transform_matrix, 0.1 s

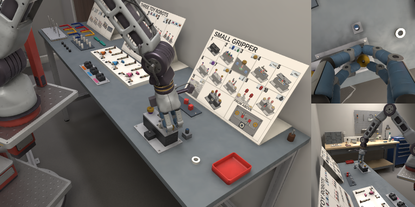R 807 152 80, 15 13 -98, 65 -76 -1, 0, tips 19 -9 144, 18 6 144, -18 14 144, -18 -13 144. Camera 1029 -472 619, -34 75 -56, 91 41 0
matrix: 0.749 0.646 0.145 0.807 0.632 -0.763 0.134 0.152 0.197 -0.009 -0.980 0.080; gripper: 0.000; thumb: 0.019 -0.009 0.144; index: 0.018 0.006 0.144; middle: -0.018 0.014 0.144; ring: -0.018 -0.013 0.144

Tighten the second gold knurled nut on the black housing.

matrix: 0.747 0.646 0.157 0.813 0.631 -0.763 0.139 0.158 0.210 -0.005 -0.978 0.081; gripper: 0.029; thumb: 0.019 -0.023 0.146; index: 0.018 0.023 0.147; middle: -0.018 0.027 0.147; ring: -0.018 -0.026 0.147
